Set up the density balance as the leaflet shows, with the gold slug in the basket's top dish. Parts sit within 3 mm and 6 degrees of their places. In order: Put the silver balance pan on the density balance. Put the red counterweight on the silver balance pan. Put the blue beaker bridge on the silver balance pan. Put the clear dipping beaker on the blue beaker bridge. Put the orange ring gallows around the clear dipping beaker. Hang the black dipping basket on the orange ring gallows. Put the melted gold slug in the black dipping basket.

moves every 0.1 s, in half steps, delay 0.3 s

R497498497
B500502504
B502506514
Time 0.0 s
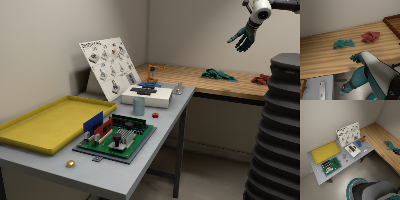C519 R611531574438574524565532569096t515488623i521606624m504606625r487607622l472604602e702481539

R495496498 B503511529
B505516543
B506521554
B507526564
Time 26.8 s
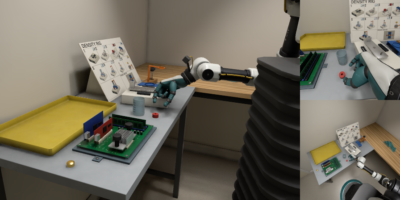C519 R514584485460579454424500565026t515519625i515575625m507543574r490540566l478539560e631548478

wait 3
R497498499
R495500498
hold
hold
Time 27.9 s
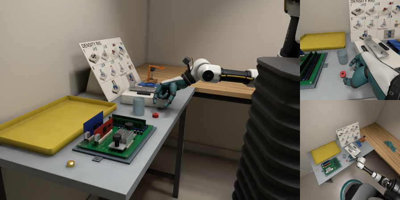C519 R513584485460579454424500565026t515519625i515575625m507543574r490540566l478539560e631548477

R481536478
R486530482
R490520487
R494510492
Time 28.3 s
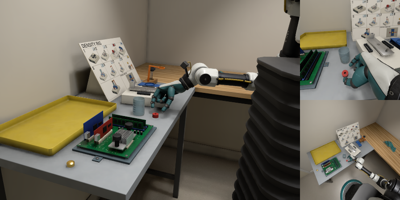C519 R510590482460579453424500565026t515519625i515575625m507543574r490540566l478539560e627551470

hold
hold
hold
hold
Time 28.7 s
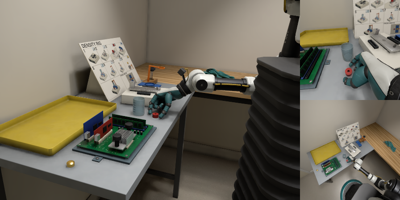C519 R508595480460578453424500565026t515519625i515575625m507543574r490540566l478539560e625552468

Rt500505500i500495500
hold
Rt500505500i500495500
Rt500505500i500495500
Rt500505500i500495500
Rt500505500i500495500
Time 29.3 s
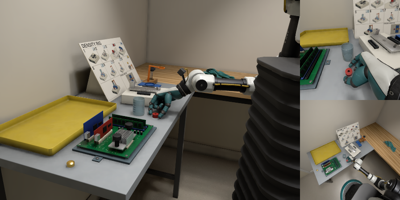C519 R508595480460578453424500565019t515523625i515571625m507543574r490540566l478539560e625552467

Rt499505500i500495500
Rt499505500i500495500
Rt500501500i500499500
Rt501507498i501493498r500500499l501500499
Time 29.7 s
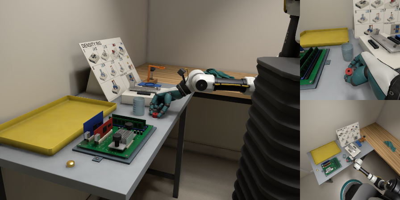C519 R508595480460578453424500565011t515528625i515566626m507543574r490540566l478539560e625552467

Rt501513496i502487496m500500497r500500497l501500497
Rt502518494i503483494
Rm500500497r500500497
Rt502517494i503483494m500500497r500500497l500500498
R501496497t501517495m500500497l500500498
R502484499m500500497r500500497l500500498
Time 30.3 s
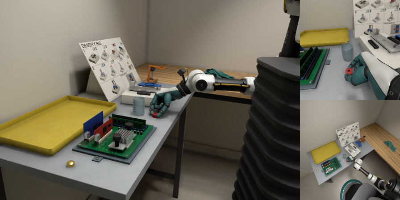C519 R508595480460578453424500565008t515530624i516564625m507544571r490540563l479539557e625552467

R500472500m500500497r500500497l500501498
R498462501
R499462498t502518495m500500497r499501497l500501498
R501472497
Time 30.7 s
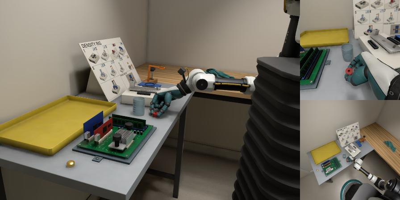C519 R508592480460578453424500565008t515530624i516563625m507544568r491540560l479540554e625551468

Rm500500497l500501498
hold
Rm500501498r500501499
hold
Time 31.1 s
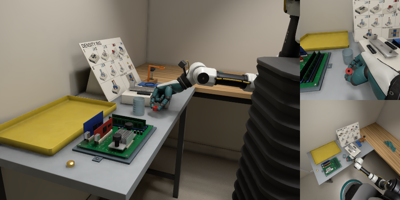C519 R509587480460578453424500565008t515530624i516563625m507544564r490541557l478541552e626551469

R499486507
R499468522500504500500r500502499
R503446540500508500500
R504432557501510497500
R506432572501512497500
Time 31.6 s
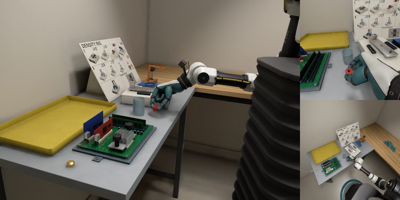C519 R508586481460578453424500565009t515530625i516563625m507545563r490542556l478542551e626550472

R506444587499514498500
R506462596499516498500
R505480599500516500500
R505492594500516500500
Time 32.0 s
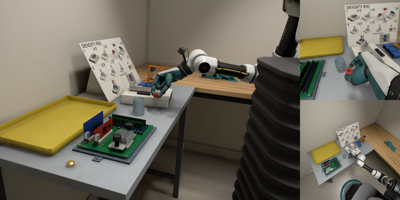C519 R509573494457579456430501571009t515530625i516563625m507545563r490543556l478542551e628542491

R505496585499514498500
R505498570499512498500
R504502557502510499500
R504506542502508499500
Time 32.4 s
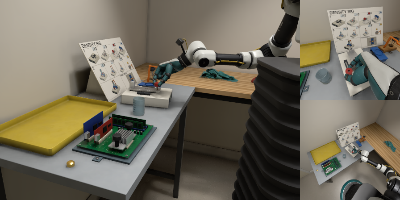C519 R510570517453579461439503579009t515530625i516563625m507545563r490543556l478542551e629530507

R501512522
R501516506500502500500t503518494
R500514500
R499506498
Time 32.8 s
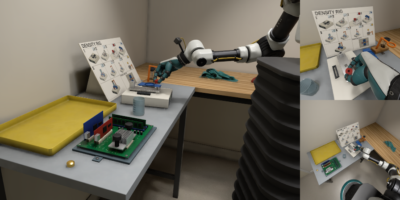C519 R511571526451579464443503582009t515530625i516563625m507545563r490543556l478542551e628527510

R499502498
hold
hold
R499498498
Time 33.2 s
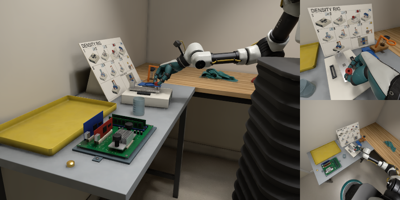C519 R511574527451579464444503582009t516530624i516564625m507545563r490543556l478542551e628529508

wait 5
R500498496503500501500
R502500495504500500500
R502502495
hold
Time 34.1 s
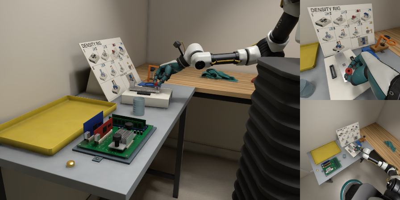C519 R511574527451579464444503582009t516530624i516564625m507545563r490543556l478542551e628529508

R499502498
R499504498
R499506498
R499506498
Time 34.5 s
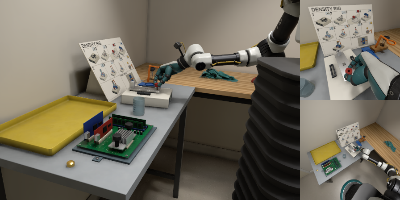C519 R511575526451580465444501583009t516530624i516564625m507545563r490543556l478542551e628530507

R499508498
R501510497
R501510497
R499506498
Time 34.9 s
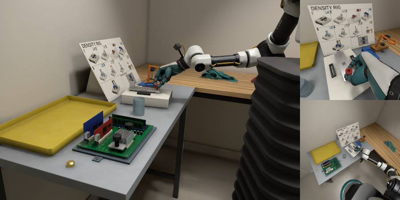C519 R511577526451580465444501583009t516530624i516564625m507545563r490543556l478542551e628532505

R499502498
hold
hold
Rt500509498i501491498
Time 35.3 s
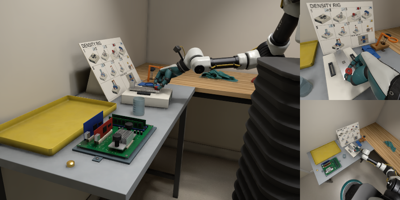C519 R511579526451580465444501583009t517530624i516564625m507545563r490543556l478542551e627533504

Rt500499500i500499500
Rt500498500i500502500
Rt500496500i500504500
Rt500490500i500510500m500499503r500499502l500499502
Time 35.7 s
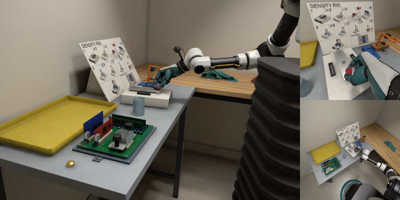C519 R511579526451580465444501583009t516530625i516564625m507545563r490543556l478542551e627533504

Rt499490500i500512500m500499506r500496503l500499504
Rt499493500i499512500r500499505l500499503
Rt499498500i499509500m499500506r500499503l501499505
Ri499506500m499500506r500500507
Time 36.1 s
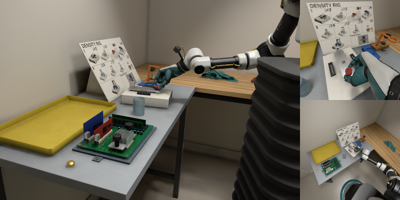C519 R511579526451580465444501583018t516523625i516569625m507544564r490543557l478541552e627533504

Rr500499505l501499504
R503492501i499502500m500500503r500499504
R509480505i499500500r500500502
R515466509i500496500l500500501
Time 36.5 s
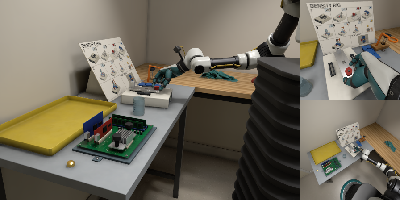C519 R511579526451580465444501583027t515519625i515579625m506543572r490540563l479540557e627533504

R519460513i500495500
R515466509i501495500
R508480503i500497500
hold
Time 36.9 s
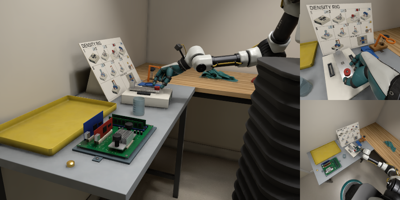C519 R514574529451580465444501583026t515519625i515577625m506543574r490540566l479539560e631526511

hold
hold
R495480504501508497500
R492460512500516496500
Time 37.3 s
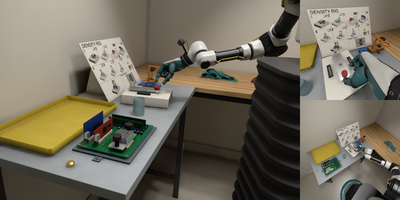C519 R515572529451580465444501583025t515519625i515575625m506543574r490540566l479539560e632522513

R487438519501522493500
R484428523500526489500
R482420523499530487500
R481416526499532487500
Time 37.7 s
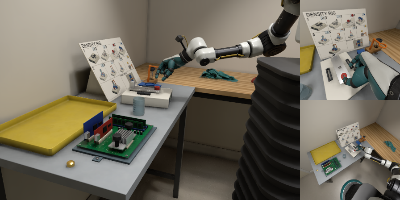C519 R513565532450581470452503588025t515519625i515575625m506543574r490540566l479539560e630519516

R481416526500532489500
R483418525500530489500
R486428522500526489500
R485434520500524489500
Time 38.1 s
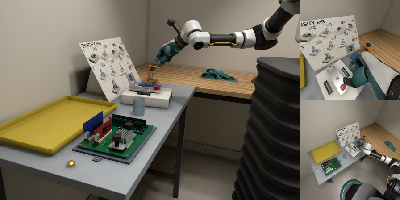C519 R509547539451585482475507597025t515519625i515575625m506543574r490540566l479539560e621516520

R488444516500522491500
R490454513501518493500
R494472507
hold
